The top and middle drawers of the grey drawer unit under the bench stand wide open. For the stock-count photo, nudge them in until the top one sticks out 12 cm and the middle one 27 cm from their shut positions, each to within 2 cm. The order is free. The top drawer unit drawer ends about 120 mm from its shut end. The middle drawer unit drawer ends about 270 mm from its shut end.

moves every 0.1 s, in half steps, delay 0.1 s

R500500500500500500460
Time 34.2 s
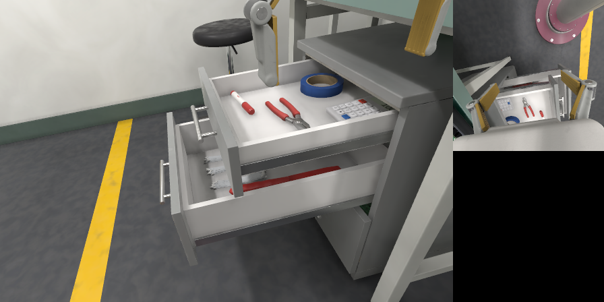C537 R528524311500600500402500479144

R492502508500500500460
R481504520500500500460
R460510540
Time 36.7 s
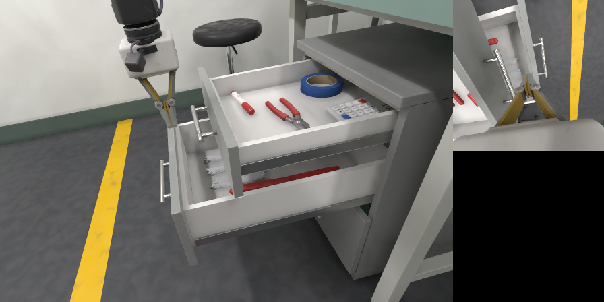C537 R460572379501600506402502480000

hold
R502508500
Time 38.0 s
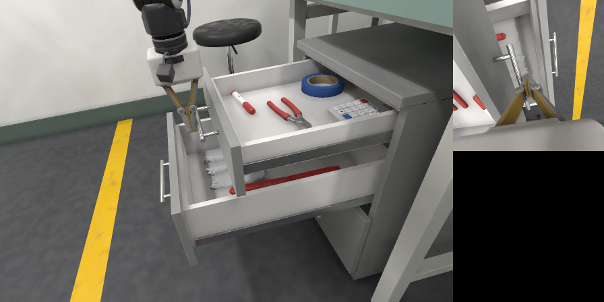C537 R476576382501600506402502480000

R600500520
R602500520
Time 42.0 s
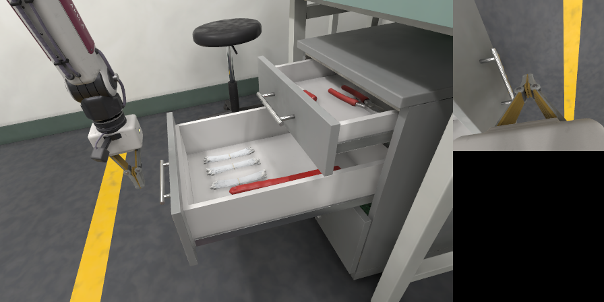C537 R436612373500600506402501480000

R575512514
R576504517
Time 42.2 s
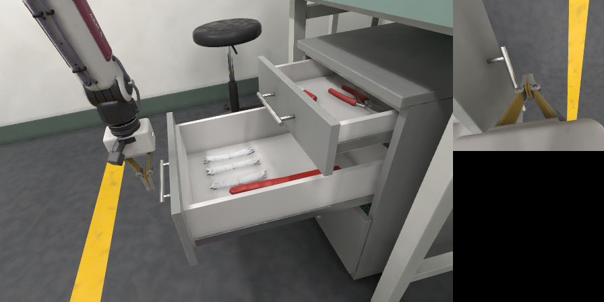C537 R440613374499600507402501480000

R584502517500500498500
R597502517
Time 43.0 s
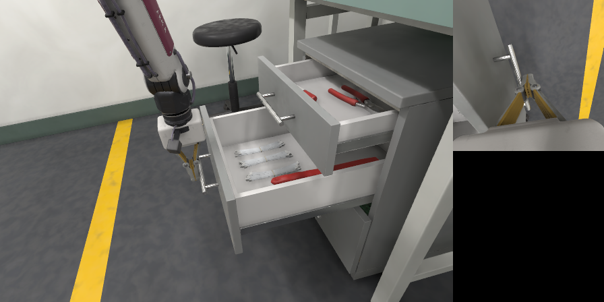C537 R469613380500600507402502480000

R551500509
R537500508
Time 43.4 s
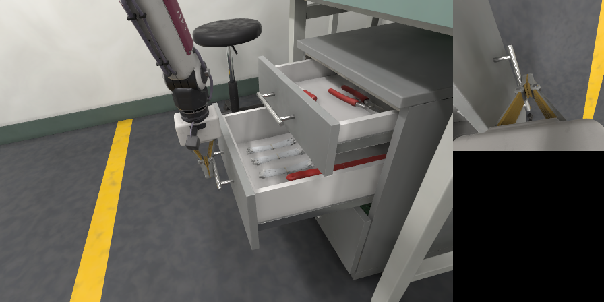C537 R477613382501600507402502480000

hold
hold
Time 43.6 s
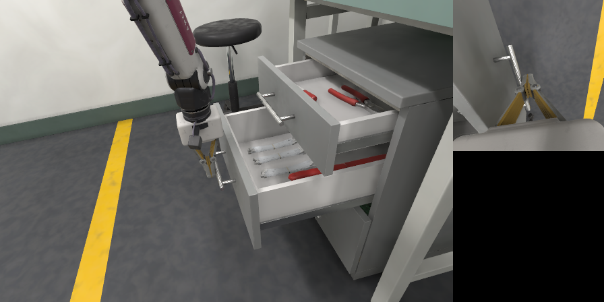C537 R477613382501600507402502480000

R486500499
R470500495500500500540
R443498489500500500540
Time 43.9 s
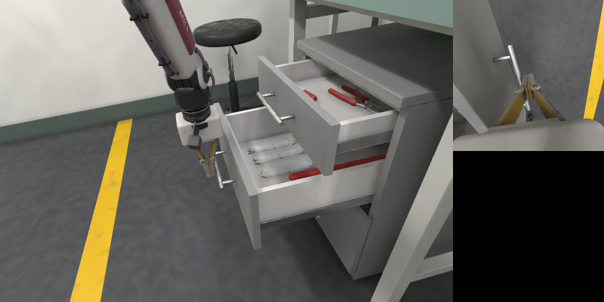C537 R474613382501600507402502480000

R423492485500500500540
R404480481500500502540
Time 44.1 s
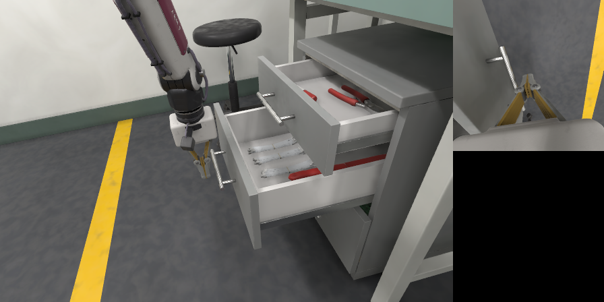C537 R470613380501600507402502480000

R396464481500500502540
R396444479500500502540
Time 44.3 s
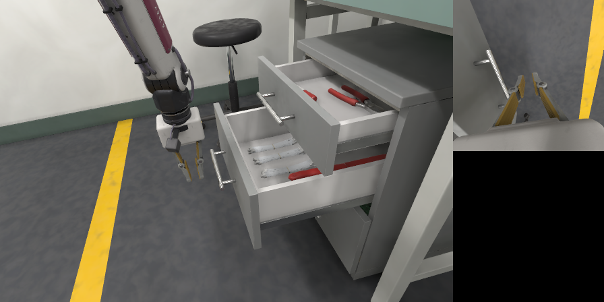C537 R459610379501600507402502480045

R406428481500500502540
R421422485500500502540
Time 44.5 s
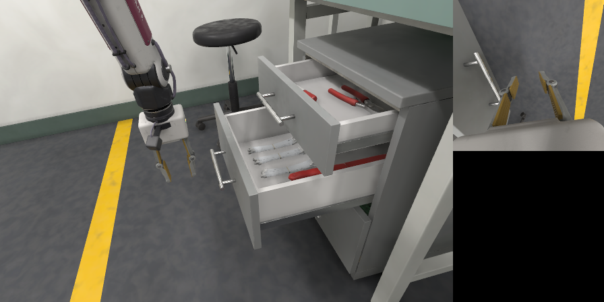C537 R452604377500600508402502480091

R437426488500500502540
R455440490498500502540
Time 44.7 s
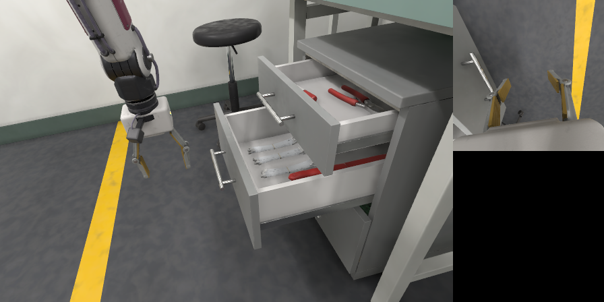C537 R447598376500600508402502480119

R469456493498500502537
R482474496
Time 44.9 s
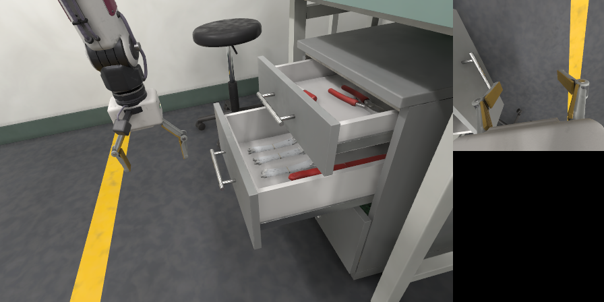C537 R445595375500600507402501480144

hold
hold
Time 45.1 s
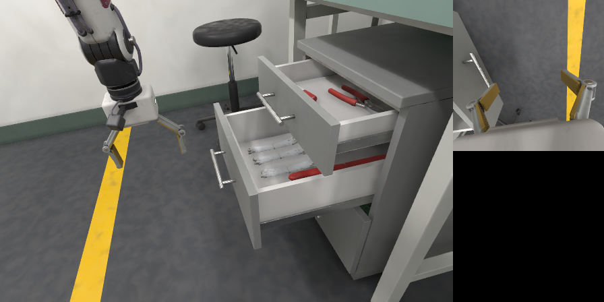C537 R444593375500600507402501480144

hold
hold
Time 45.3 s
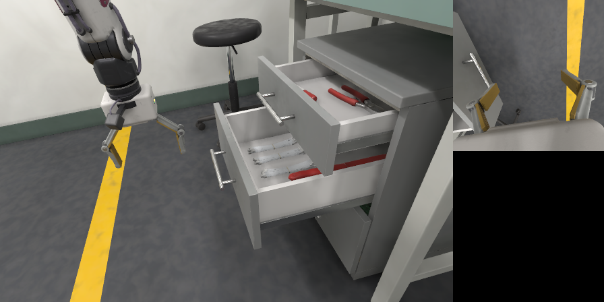C537 R444593375500600507402501480144

hold
hold
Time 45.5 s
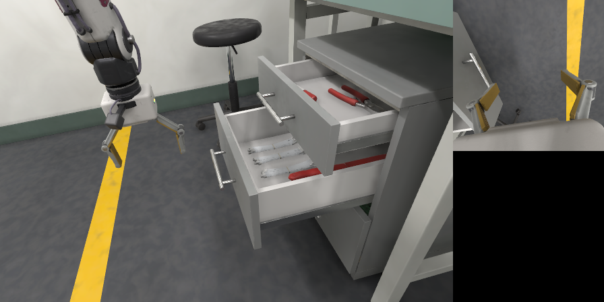C537 R444593375499600507402501480144

hold
hold
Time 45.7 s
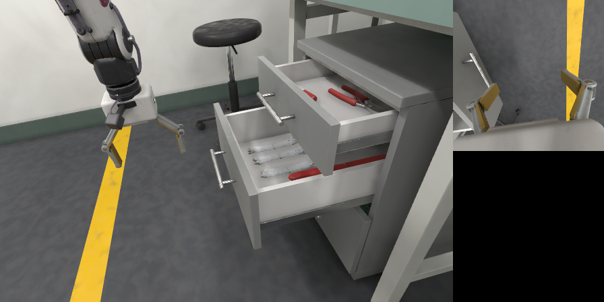C537 R444593375499600507402501480144

hold
hold
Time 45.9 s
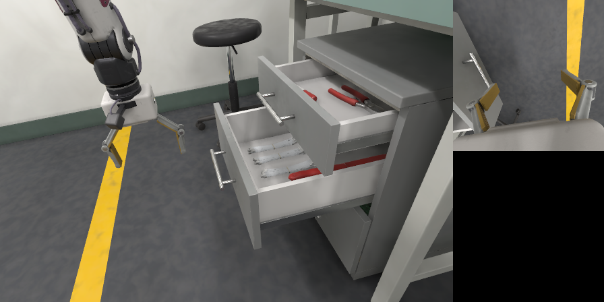C537 R444593375499600507402501480144

done
